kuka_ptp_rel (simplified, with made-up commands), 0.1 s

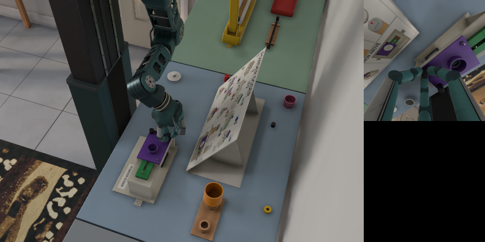R joints 86 -32 131 40 -106 84, 154 -89 129, 0 0 -100, -95 -32 0, 13, tips 0 -14 152, 14 8 153, -12 7 152. Torso joints 786. Base. Camera 452 -787 1159, -21 58 -78, 94 34 0

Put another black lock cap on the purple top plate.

GRIP(15.4)
SET_middle({middle_x -1.6, middle_y 0.4, middle_z -0.6})
